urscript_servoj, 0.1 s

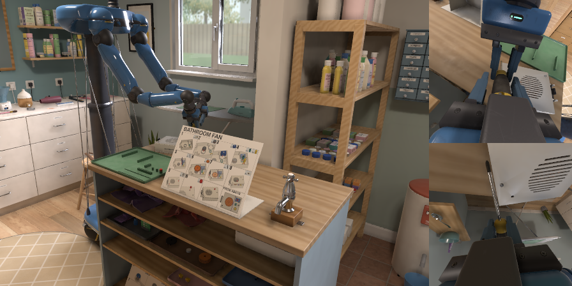R joints 5 27 72 32 -100 91, 598 -143 154, 0 52 -85, -100 1 0, 26. L joints -16 32 55 54 -75 -83, 600 -114 167, 0 -82 -58, -100 0 0, 52. Torso joints 833. Base. Camera 1185 -1917 639, -24 92 -30, 97 26 2
servoj([0.0828, 0.4761, 1.2526, 0.5549, -1.7455, 1.5885]) # right
rq_move(184) # right
servoj([-0.2775, 0.5626, 0.9578, 0.9468, -1.3148, -1.4537]) # left
rq_move(115) # left
set_torso([0.833])
set_base([0.000, 0.000, 0.0000])

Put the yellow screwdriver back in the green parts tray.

servoj([0.0818, 0.4760, 1.2549, 0.5559, -1.7463, 1.5904]) # right
rq_move(255) # right
servoj([-0.2779, 0.5583, 0.9635, 0.9464, -1.3151, -1.4514]) # left
set_base([0.000, 0.000, 0.0005])
